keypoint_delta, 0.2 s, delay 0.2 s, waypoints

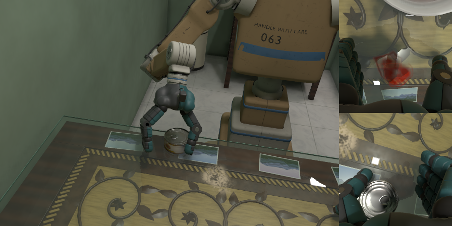R 32 677 788, -9 83 -54, -99 -15 -6, 100, tips 0 -65 180, 43 62 183, 14 62 183, -14 62 183, -43 62 183. L 575 695 569, 0 100 0, -98 0 18, 156, tips 0 97 180, 43 -93 183, 14 -93 183, -14 -93 183, -43 -93 183. Camera 724, 3 58 81, 100 -5 0

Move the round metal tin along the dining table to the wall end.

R502497501504502500495500499t500496500i500504500m500504500r500504500l500504500 L500500500499500500499500500
